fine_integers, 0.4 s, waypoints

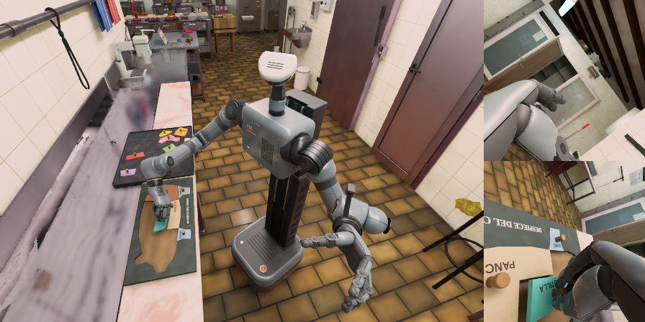R 582 -113 57, 46 12 -88, -15 99 5, 7, tips 17 35 123, 25 58 124, 6 58 124, -14 43 56. L 396 504 436, 97 -18 17, -16 -98 -12, 96, tips 17 13 122, 29 -106 123, 6 -107 125, -18 -107 121. Base. Camera 638 558 874, -45 -60 -66, -80 60 -1
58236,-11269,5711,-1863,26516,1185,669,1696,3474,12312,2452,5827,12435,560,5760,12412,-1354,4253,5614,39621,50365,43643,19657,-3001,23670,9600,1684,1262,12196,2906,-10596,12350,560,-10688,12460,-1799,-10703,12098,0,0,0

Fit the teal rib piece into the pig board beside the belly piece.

58112,-11247,5485,-2193,26538,879,0,1837,4548,11993,2448,5298,12257,560,5307,12232,-1341,4257,5605,39708,50307,43666,19648,-2999,23671,9600,1683,1261,12197,2905,-10594,12350,560,-10686,12460,-1800,-10704,12098,23,-1,-8
